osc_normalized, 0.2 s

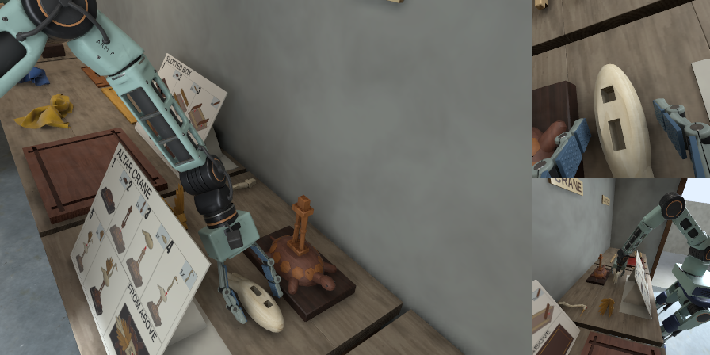R 539 -132 37, 13 -50 -86, -99 -1 -15, 80. Base. Camera 188 -550 691, 54 64 -55, 79 -61 6

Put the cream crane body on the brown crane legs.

[-0.002, -0.002, 0.000, 0.000, 0.000, 0.000, 0.42, 0.000, 0.000, 0.000]
